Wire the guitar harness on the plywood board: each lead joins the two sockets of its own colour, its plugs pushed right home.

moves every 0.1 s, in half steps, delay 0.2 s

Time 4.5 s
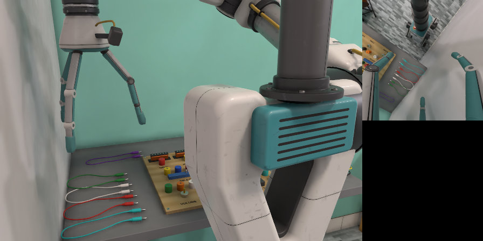C518 R458546382500600500409500459175t500404700i583548700m417548700e534481433

Re502496501
hold
hold
hold
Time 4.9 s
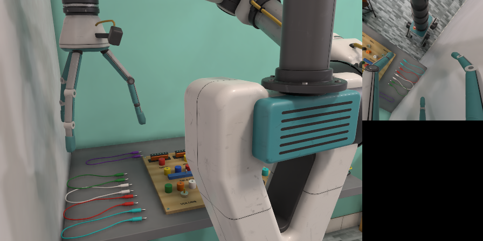C518 R458546382500600500409500459175t500404700i583548700m417548700e534480433

hold
R502506501500494500500t500503500i497499500m503499500
R505516504501486498500t500509500i492496500m508496500
R511536515501472498500t500512500i490494500m510494500
R516554524502458501500t500511500i491494500m509494500
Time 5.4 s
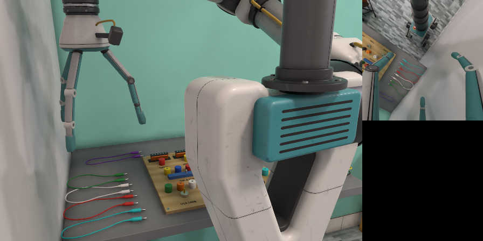C518 R458546382500600500409500459175t500405700i582548700m418548700e534480433

R520566530500448500500t500511500i491494500m509494500
R522570531500444500500t500511500i491495500m509495500
R522570531500444500500t500511500i490495500m510495500
R522572531502446501500t500511500i490495500m510495500
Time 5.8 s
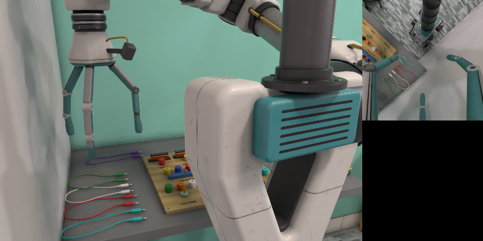C518 R461554385500600500420500441148t500420700i570540700m430540700e536487438

R524570531502446501500t500511500i490494500m510494500e525556534
R523570529502446501500t500511500i491494500m509494500
R521564528500450500500t500511500i490494500m510494500
R519558523500454500500t500511500i490494500m510494500
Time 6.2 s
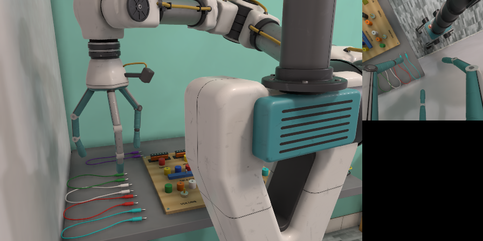C518 R464565391500600500440500420122t500433700i558534700m442534700e539498445

R514544519501466498500t500511500i490494500m510494500
R509528510501476498500t500512500i490494500m510494500
R503514503t500512490i490494492m510494492
Rt500512479i489494482m511494482
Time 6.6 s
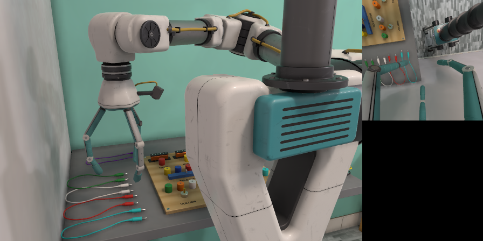C518 R468577396500600500467500406089t500450700i544525700m456526700e543506449

Rt500512470i490494472m510494472
R499498497t500511479i491495477m509495477
Rt500511489i492495486m508495486
Rt500510498i492495496m508495496
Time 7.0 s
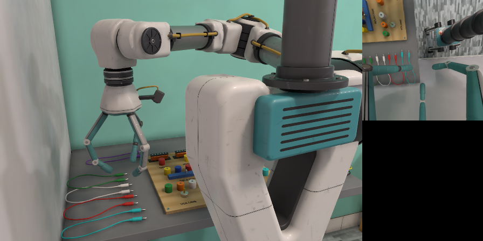C518 R469579397501600500472500404053t500467678i529516681m471516681e543508449

Rt500506500i495497499m505497499
Rt500504500i495498500m505498500
R498496495t500503499i497499499m503499499
Rt500506497i493496497m507496497
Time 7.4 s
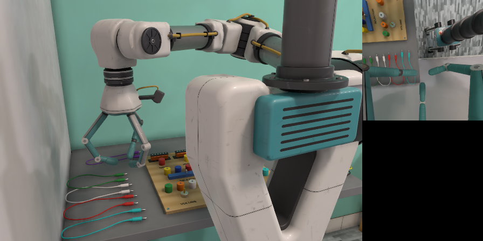C518 R469579397501600500472500404030t500480668i519511668m481511668e543507449

Rt500499500i499499500m501499500
Rt500498501
hold
hold
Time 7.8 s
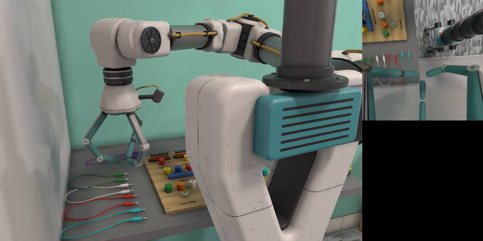C518 R469578397500600500472500404019t500485666i514508666m486508666e543507449

B500499499
B502494489
B504486473
B505479460
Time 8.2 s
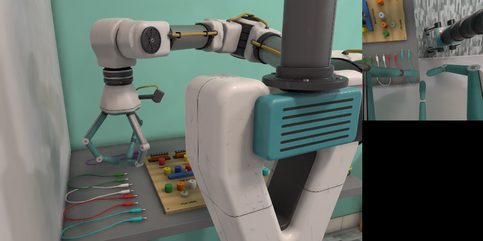C518 R469578397501600500472500404023t500481667i516509667m484509667e543507449

B505478459
B504484470
hold
hold
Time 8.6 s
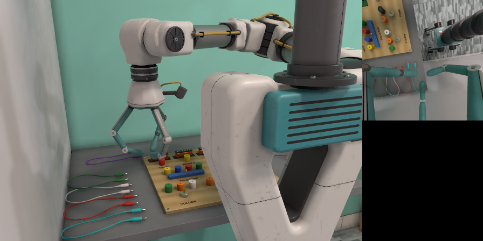C518 R484578409500600500462500408023t500481667i516509667m484509667e561507452

hold
hold
hold
hold
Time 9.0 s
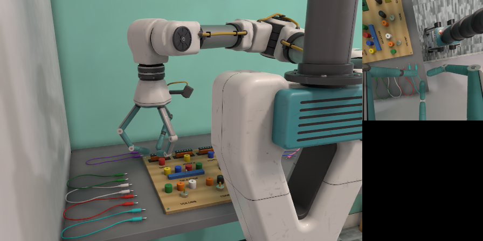C518 R484579409501600500461500408023t500481667i516509667m484509667e563507452

hold
hold
hold
hold
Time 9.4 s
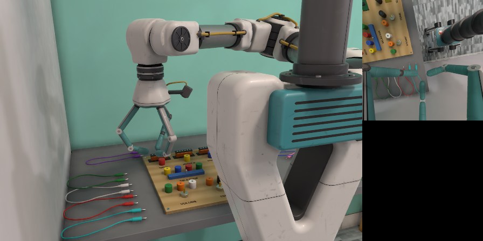C518 R484578409501600500461500408023t500481667i516509667m484509667e564507453

hold
R494512500500494500500
R487528501500488500500
R474562507500476500500
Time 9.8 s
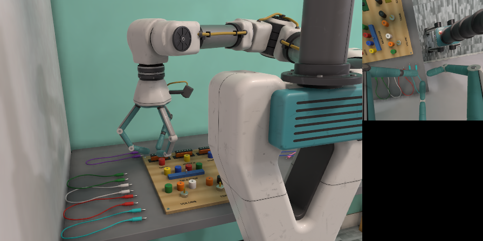C518 R484578409500600500461500408023t500481667i516509667m484509667e564507453

R462588513500466500500
R455610514500458500500
R453616515502454501500
R453618515502454501500
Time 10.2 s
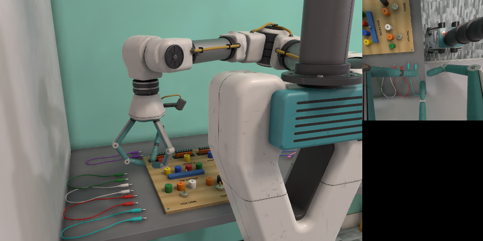C518 R480589411501600500475500403023t500481667i516509667m484509667e562513453

R453616515502454501500e467564491
R455608514499458502500
R461594512501462503500
R471570508501472503500
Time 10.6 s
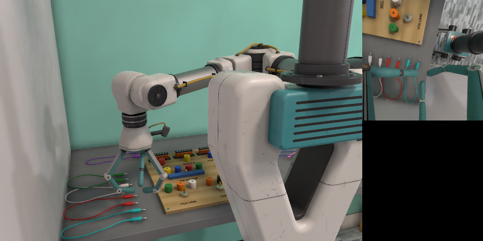C518 R472609414501600500501500400023t500481667i516509667m484509667e555526452

R481548503502480501500
R490524503
hold
hold
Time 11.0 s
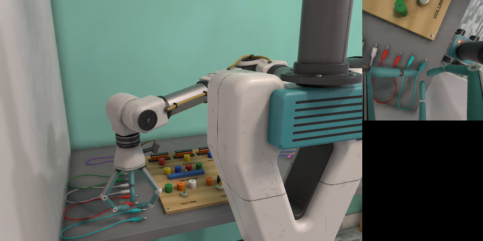C518 R468621416501600500518500402023t500481667i516509667m484509667e551533450

hold
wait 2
R505512498
R511526500
R514542502
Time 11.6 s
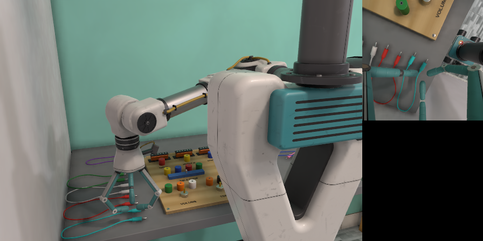C518 R467622416500600500519500402023t500481667i516509667m484509667e551534450

R513550501
R508544501
R505534498
hold
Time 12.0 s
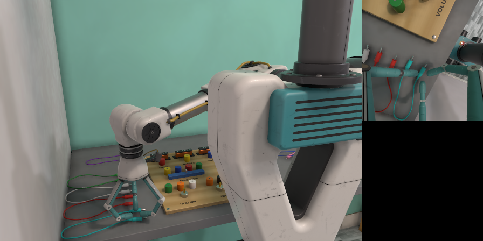C518 R470629417501600500519500402023t500481667i516509667m484509667e552537451

R499506497
hold
hold
hold
R499500497
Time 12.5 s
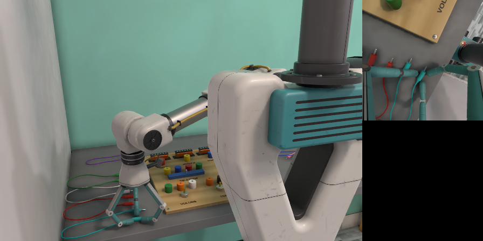C518 R470632417500600500519500402023t500481667i516509667m484509667e552540450

R499502497
R499504497
R499506497
R499506497
R499506497
R499506497
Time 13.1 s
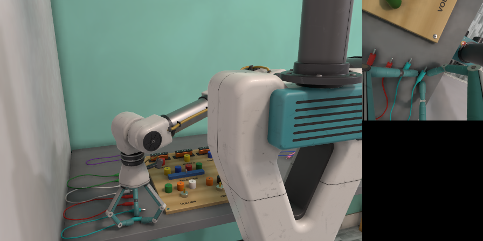C518 R470633417501600500519500402023t500481667i516509667m484509667e552541450

R499508497
R499498497t500499501
hold
Rt500499502m499501501
hold
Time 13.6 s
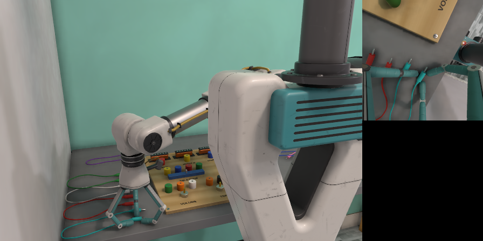C518 R470634417500600500519500402023t500482667i516509667m484509667e552541450

hold
Rt500499501
R501500498t500505500i496498500m505497499
R503500499
R503502499497500501500t500505500i496498500
Rt500500501i496497500m504497500
Rt500502498i497498498m503498498
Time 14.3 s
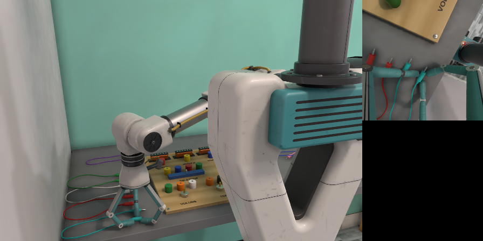C518 R470633417500600500519500402017t500486667i513508667m487508667e552541450

Rt500508495i491494494m509494494
Rt500515491i486491490m514491490
Rt500515491i485490490m515490490
Rt500516491i487490491m513490491
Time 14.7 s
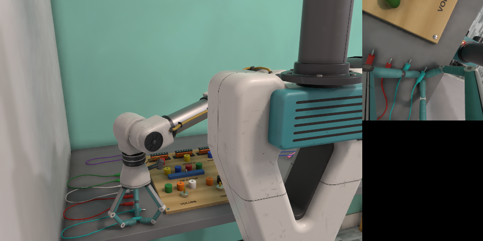C518 R470634417500600499519499402011t500487666i509506666m491506666e553541451

Rt500515492
hold
Ri488489491
hold
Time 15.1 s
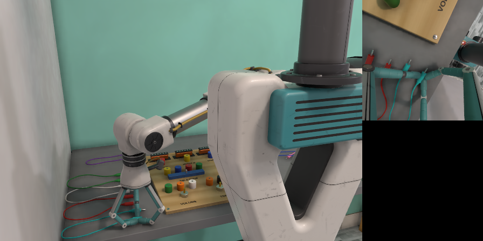C518 R470634417500600499519499402006t500489665i505507665m494507665e553541451

hold
hold
R499494497
R499488497
R499480497503502499500
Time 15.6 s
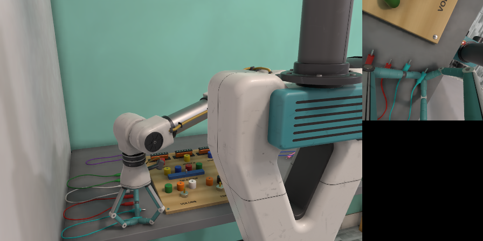C518 R470634417500600499519499402006t500489665i505507665m494507665e553541451

R499472497501504498500
R498462499501512496500
R497452501500522496500
R495440502500536494500
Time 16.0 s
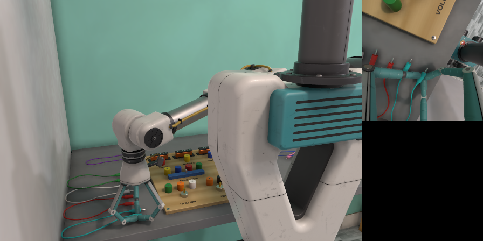C518 R470631417500600500517500401006t500489665i505507665m494507665e553540451

R494432504499548491500
R490424504501562487500
R489418506500572485500
R488412508496582483500e477452493
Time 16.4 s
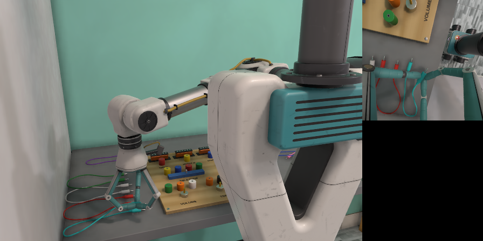C518 R470622418503600499500499400006t500489665i505507665m494507665e552535451

R488406508493590484500e485450494
R487400512490598483500t500513493i489488491m512489490e489452496
R487394512487604484500e499450497
R485390511484610485500
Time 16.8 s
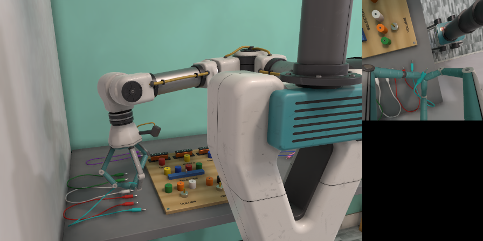C518 R468606419511599493449499414005t500489665i504507665m495507665e549528450

R484386513482616486500
R485384511478620489500
R484382513477622493500e552452515
R484380513477622499500e569446517
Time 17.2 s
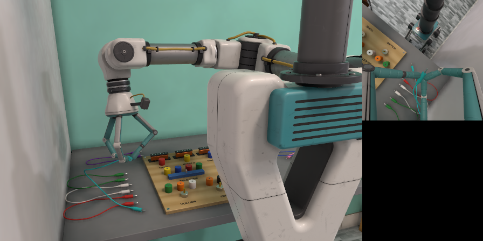C518 R466590420510597479411499454005t500489665i504507665m495507665e550519450

R484378513477624504500e586438517
R484378513478622506500e594436512
R485376511478622511500e601430506
R485382509481618514500
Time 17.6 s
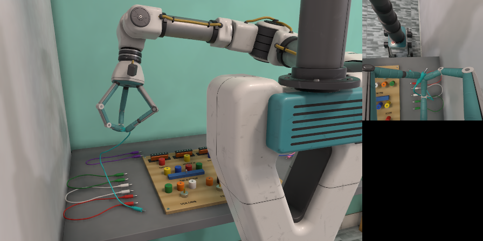C518 R462567422487592464405500533005t500489665i504507665m495507665e560510452

R485382511483614517500
R485384511486608518500
R484386509491602518500e566400464
R484390507495594517500e551394454
